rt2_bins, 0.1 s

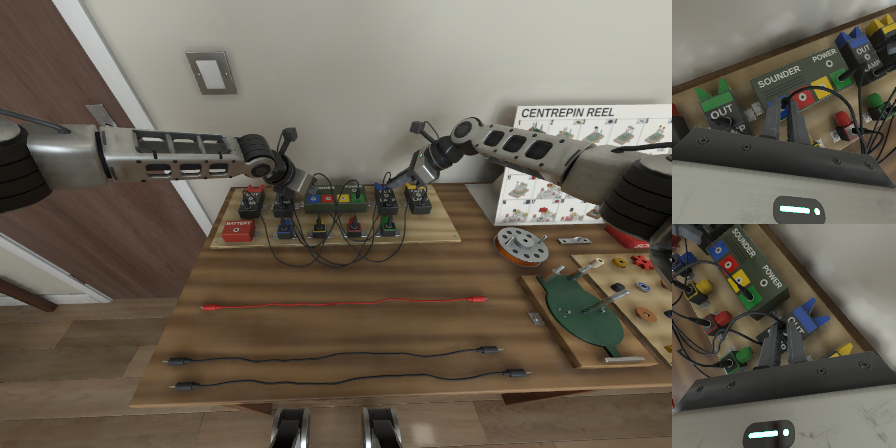R 627 -159 86, 24 60 -76, 92 -38 -1, 10. L 597 69 91, 52 -37 -77, -58 -82 0, 11. Base. Head 0 47. Camera 120 0 465, 68 0 -73, 0 -100 0

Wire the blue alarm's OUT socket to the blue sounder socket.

0 128 128 126 128 128 128 254 128 128 126 128 128 128 255 128 128 128 128 128
